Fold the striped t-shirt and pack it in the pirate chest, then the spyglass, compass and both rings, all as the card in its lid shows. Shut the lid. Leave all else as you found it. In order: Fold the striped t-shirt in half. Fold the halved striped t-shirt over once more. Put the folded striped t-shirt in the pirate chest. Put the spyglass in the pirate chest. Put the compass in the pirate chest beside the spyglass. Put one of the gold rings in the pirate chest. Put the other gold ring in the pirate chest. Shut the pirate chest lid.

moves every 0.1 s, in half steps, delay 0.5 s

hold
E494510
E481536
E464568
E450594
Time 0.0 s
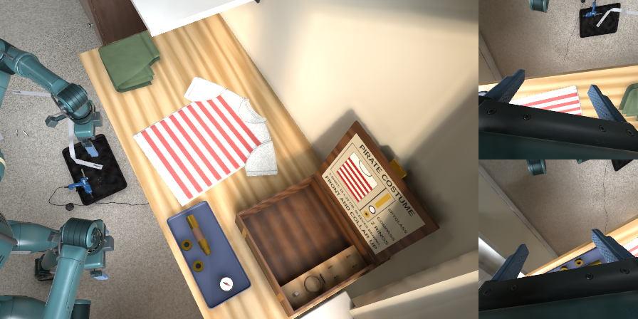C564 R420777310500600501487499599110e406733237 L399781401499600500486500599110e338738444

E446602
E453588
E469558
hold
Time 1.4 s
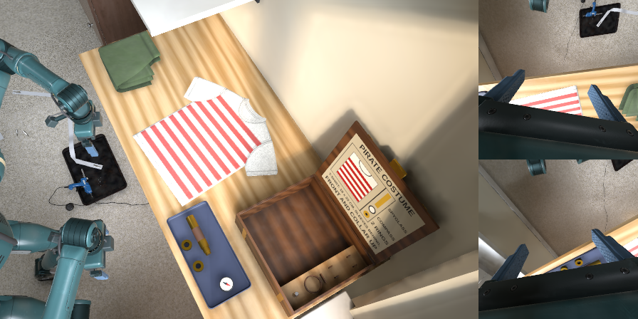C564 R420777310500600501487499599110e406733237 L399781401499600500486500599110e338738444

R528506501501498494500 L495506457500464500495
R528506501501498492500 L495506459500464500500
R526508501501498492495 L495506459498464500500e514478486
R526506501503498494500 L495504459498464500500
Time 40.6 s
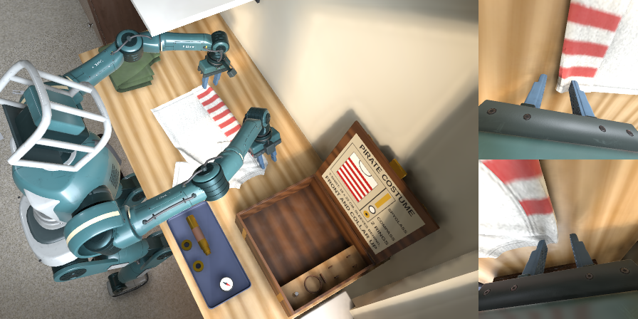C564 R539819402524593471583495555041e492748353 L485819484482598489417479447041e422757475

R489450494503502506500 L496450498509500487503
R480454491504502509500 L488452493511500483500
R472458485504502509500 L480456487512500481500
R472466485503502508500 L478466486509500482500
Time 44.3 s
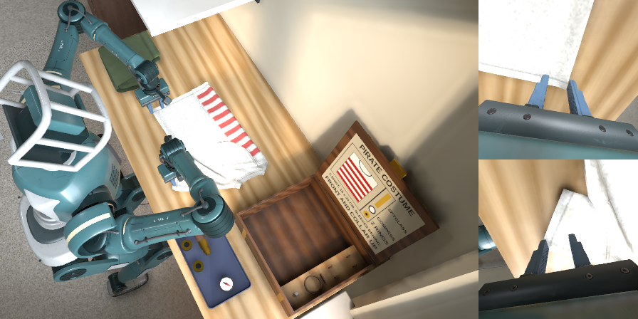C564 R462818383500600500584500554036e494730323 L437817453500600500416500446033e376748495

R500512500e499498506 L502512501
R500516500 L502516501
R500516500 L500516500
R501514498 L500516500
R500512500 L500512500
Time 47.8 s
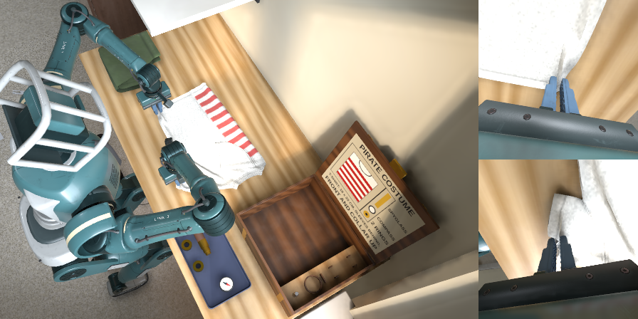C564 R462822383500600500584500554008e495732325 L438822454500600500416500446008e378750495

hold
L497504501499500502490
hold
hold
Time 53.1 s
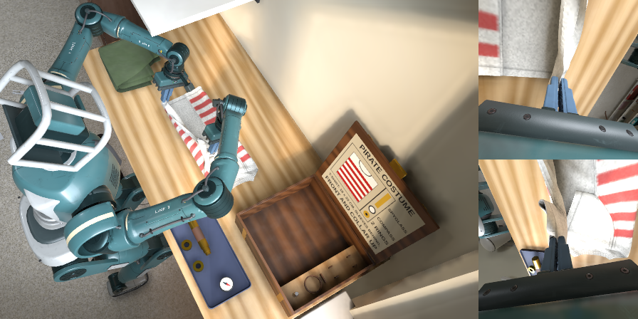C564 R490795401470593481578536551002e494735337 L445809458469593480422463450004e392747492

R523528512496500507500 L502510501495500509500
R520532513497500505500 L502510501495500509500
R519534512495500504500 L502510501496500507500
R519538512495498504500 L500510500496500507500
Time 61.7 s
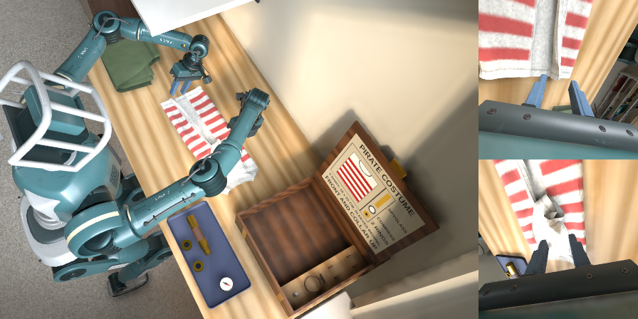C564 R510803413475596485580529552036e490745354 L456807466460588474426452452039e404748486

R502492501503500495500
L500496500501500498500
hold
L500500500
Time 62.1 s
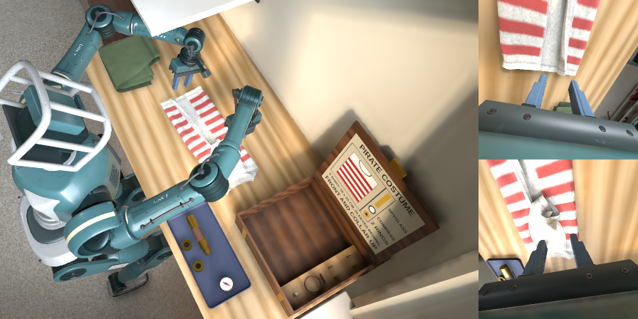C564 R511797414488599492583515554041e491737347 L459801468473595483420468449039e400743487

R498500499
R489500499499494497500 L505502503501506498500
R479500498498486495500 L508500506500514496500
R464500495497476492500 L511500510501522494500
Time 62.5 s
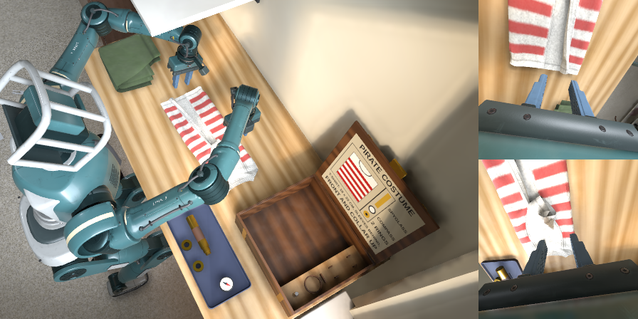C564 R511795414493600495584509554041e491734345 L460799468478597486419474448039e398741488

R454500496497470489500 L515502515502528492500
R453500500497468489500 L518502514500532491500
R453502500497466489497 L516502513500532491500
R454500501497466489500 L517502511501532489500
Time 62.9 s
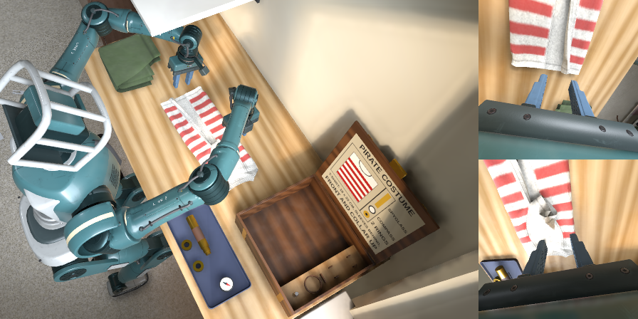C564 R510795414494600495582508557041e491734345 L461799469479597487417475450039e398741488

R453500503497468489500 L515502510503532490500
R454500505497468489500 L514504512502532492500
R456502506497468489500 L515504510500532491500e500500500
R458502507497468489500 L514504507501532489500e497496501
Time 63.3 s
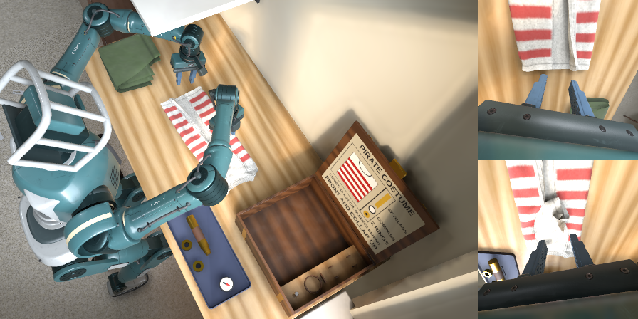C564 R500795413503600492568503573041e490730343 L464799471482598491407480469039e399742488

R457500509495468488500 L512502507501532489497
R458500512495466488500 L512504507500532491497
R459500513497466489500 L512504507502532492500
R460502511497468489500 L511504506503530490500
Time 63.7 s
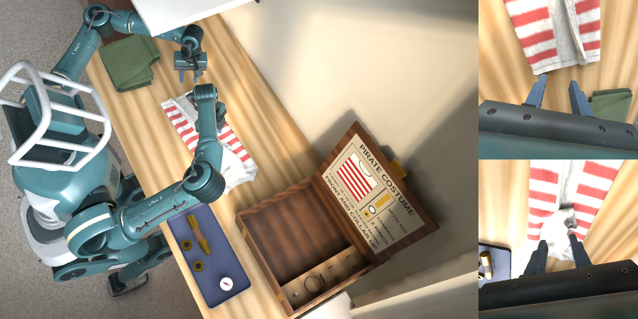C564 R490795413514599493548500588038e488726343 L467800474487599496401487491039e400743488

R459502513497468489500e480484521 L510504503500530491500
R460502520498468490500e480486521 L508504502499530493500
R463504523500466491500e483492520 L509506500500530496500
R459508530502466492500 L507508499500530500500
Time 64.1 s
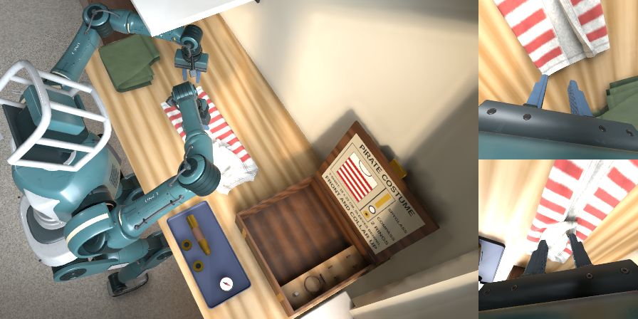C564 R481795415524597495525499597038e485723346 L470800475494600498401494515036e399743488

R457508538502466492500 L507508499502530501500
R457512547502466492500 L507510499500528500500
R457516552502466492500 L506512497500528500500
R459518555502466492500 L506514497500528500500
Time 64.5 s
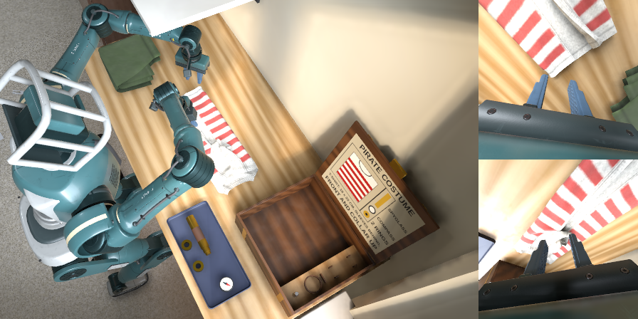C564 R473795419532595500501499600038e481721350 L472801476500600500407500537036e398744489

R459520560502466492500 L506514497500528500500
R463520562502466492500 L505516498500528500500
R465524563502466492500 L503516499500528500500
R470526561504470493500 L501518498500526500500
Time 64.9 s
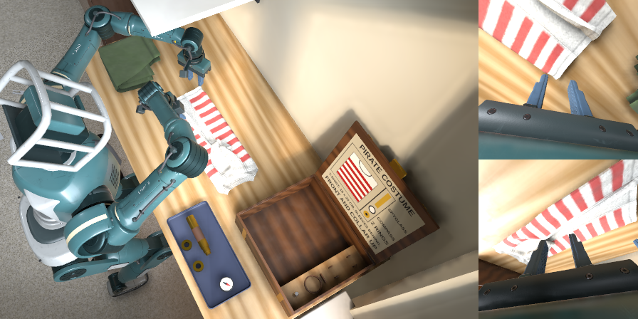C564 R464798427537592510476499597038e477721357 L473803476500600500417500556036e399746488

R473528560503472495500 L500522500500524500500
R477536560502476496500 L500528500500518500500
R480542559501482498500 L500530500500512500500
R485540549500488500500e488550532 L500528500500508500500
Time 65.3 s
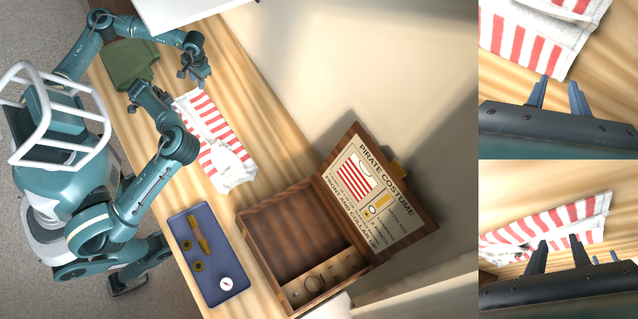C564 R455802440538590521452500588038e472725367 L475806475500600500431500572036e401747488

R490530536500492500500e495546522 L500522500500506500500
R495516518e501532512 L500512500
R497504505e501510503 L500504500
hold
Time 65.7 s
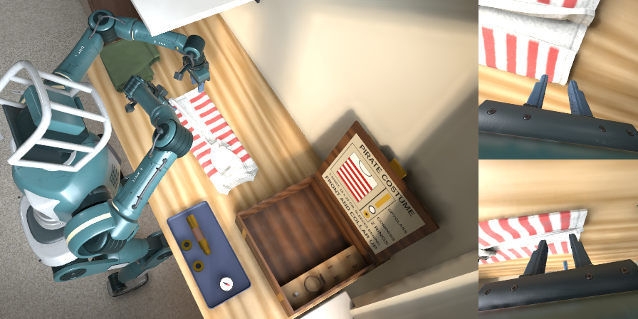C564 R449809452536588530436500577038e467731375 L475811475500600500443500582036e401750489

R500500500
hold
R500504500 L500504500
R500508500 L500506500
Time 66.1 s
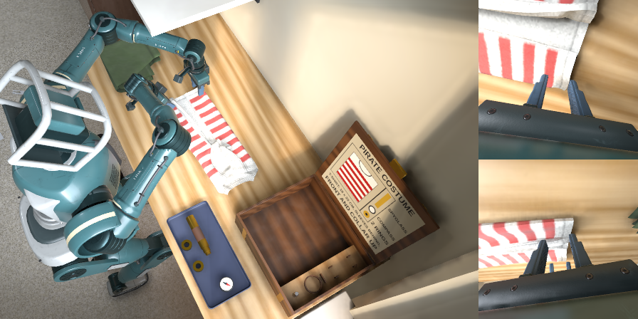C564 R447814459535589531433500574038e464740381 L475815475500600500446500584036e401752489

R500512500e504512500 L500512500
R498514499e509522500 L501514498
R498516499e508524502 L501516498
R498518499e505522503 L500516500
R500518500e504518502 L500516500
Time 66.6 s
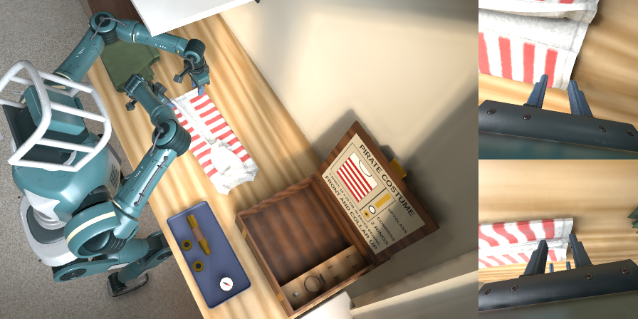C564 R447814459535588531433500574038e464740381 L475816475500600500446500584036e401752489

R499516502e504520502 L500516500
R499512502500498500497 L500514500
R498510499 L500510500
hold
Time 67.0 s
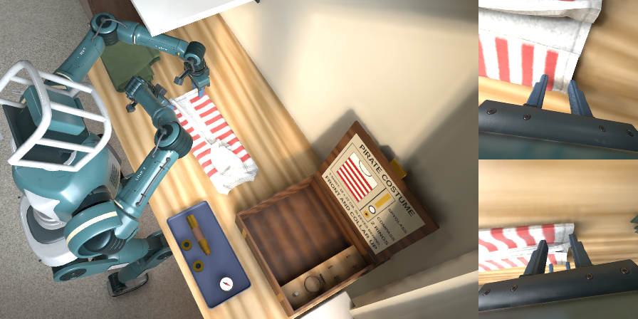C564 R446817459534588531433500574038e466744381 L475818475500600500446500584036e402753489

L500506500
hold
hold
hold
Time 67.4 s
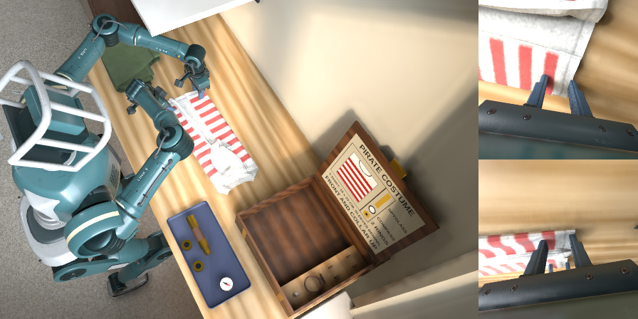C564 R446820459534588532432500574035e466748382 L475821475500600500446500584036e402755489

hold
R500504500500500500495 L500506500500500500494
R500504500500500500490 L500504500500500500490
R500504500498500499490
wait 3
R501504498499500502497 L500504500500500500495
